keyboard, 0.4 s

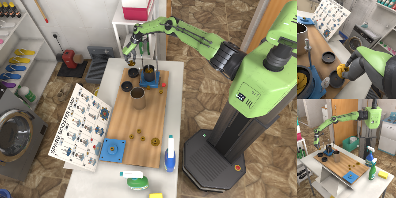R -185 1019 962, 6 99 -14, -92 0 -39, 8, tips 14 31 124, 15 64 125, 7 45 63, -10 43 56. Base. Camera 1169, -6 84 54, 100 7 0

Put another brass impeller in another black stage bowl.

> f40 x8
